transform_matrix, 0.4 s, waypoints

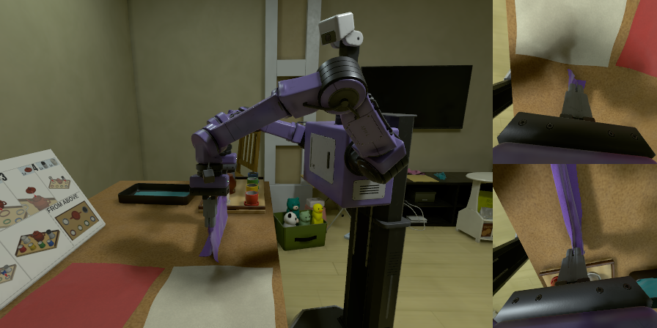R 483 27 124, 1 3 -100, 97 -24 0, 2. L 530 219 103, 3 14 -99, 97 -24 -1, 2. Base. Camera 547 900 410, -16 -96 -22, -99 17 -1
right matrix: 0.239 0.971 0.007 0.483 0.971 -0.239 0.025 0.027 0.026 0.001 -1.000 0.124; gripper: 0.002
left matrix: 0.242 0.970 0.028 0.530 0.960 -0.243 0.136 0.219 0.139 -0.005 -0.990 0.103; gripper: 0.002
base: 0.000 0.000 0.000

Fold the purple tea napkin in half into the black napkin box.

right matrix: 0.250 0.968 -0.009 0.487 0.967 -0.251 -0.041 0.029 -0.042 0.001 -0.999 0.125
left matrix: 0.262 0.965 0.020 0.539 0.962 -0.263 0.074 0.221 0.076 0.000 -0.997 0.092
